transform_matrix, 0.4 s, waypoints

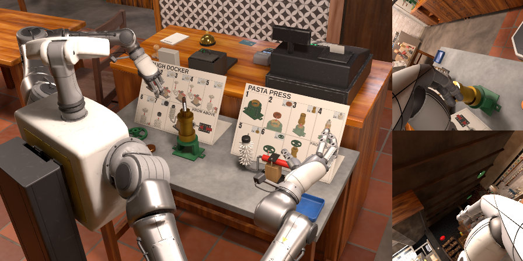R 452 -435 448, 79 62 2, 55 -71 43, 104, tips 9 -10 133, 25 112 135, 7 113 135, -11 113 131. L 601 352 274, 31 4 -95, 18 98 10, 49, tips 13 -18 134, 26 -83 136, 7 -84 135, -11 -43 71. Base. Camera -427 -936 1174, 57 59 -56, 69 -72 -6
right matrix: -0.280 0.551 0.786 0.452 0.330 -0.714 0.618 -0.435 0.902 0.432 0.018 0.448; gripper: 0.104; thumb: 0.009 -0.010 0.133; index: 0.025 0.112 0.135; middle: 0.007 0.113 0.135; ring: -0.011 0.113 0.131
left matrix: -0.932 0.179 0.315 0.601 0.203 0.978 0.044 0.352 -0.300 0.105 -0.948 0.274; gripper: 0.049; thumb: 0.013 -0.018 0.134; index: 0.026 -0.083 0.136; middle: 0.007 -0.084 0.135; ring: -0.011 -0.043 0.071
base: 0.000 0.000 0.000

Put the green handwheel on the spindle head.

right matrix: -0.280 0.550 0.787 0.452 0.330 -0.715 0.617 -0.435 0.901 0.433 0.019 0.448
left matrix: -0.943 -0.098 0.319 0.575 -0.096 0.995 0.022 0.459 -0.320 -0.010 -0.947 0.170; thumb: 0.013 -0.017 0.134; middle: 0.007 -0.083 0.135; ring: -0.011 -0.044 0.070
base: 0.000 0.000 0.001
